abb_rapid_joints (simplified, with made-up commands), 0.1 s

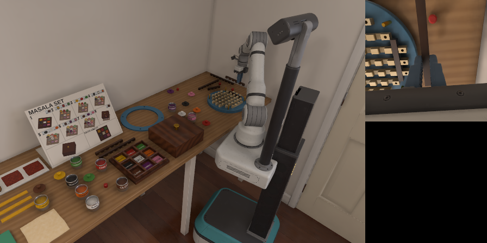R joints 61 38 87 0 55 -49, 351 -529 970, 1 0 -100, -22 -98 0, 11. Torso joints 509. Base. Camera -231 1211 1859, 42 -70 -58, -84 -54 5
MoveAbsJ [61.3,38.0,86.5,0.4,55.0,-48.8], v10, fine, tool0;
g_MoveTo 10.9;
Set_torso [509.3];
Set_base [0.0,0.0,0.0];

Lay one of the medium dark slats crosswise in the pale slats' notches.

MoveAbsJ [60.3,30.5,100.6,0.6,48.9,-46.5], v600, fine, tool0;
g_MoveTo 0.0;
